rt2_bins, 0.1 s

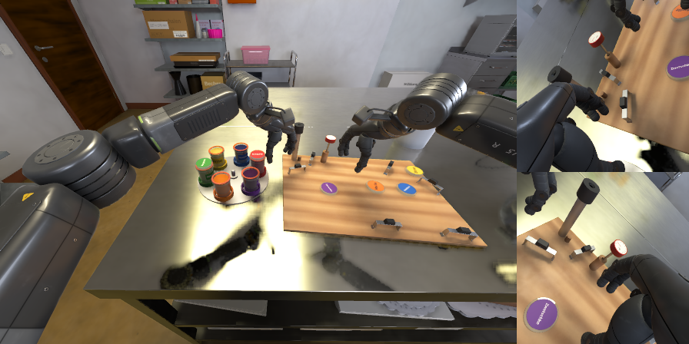R 584 -262 112, 0 0 -100, 99 13 0, 61, tips 15 9 124, 24 84 125, 6 85 125, -10 40 66, -21 39 59. L 623 -65 103, 0 1 -100, -66 75 0, 61, tips 15 -8 125, 24 -84 125, 6 -84 125, -10 -41 62, -22 -40 57. Base. Head 0 30. Camera 172 -2 416, 76 0 -65, 0 -100 0

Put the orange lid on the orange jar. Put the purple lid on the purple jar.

0 125 111 122 127 128 121 93 128 128 128 128 128 128 128 128 128 128 128 128 128 128 128 121 111 122 128 128 118 92 128 128 128 128 128 128 128 128 128 128 128 128 128 128 128 128 128 128 128 128
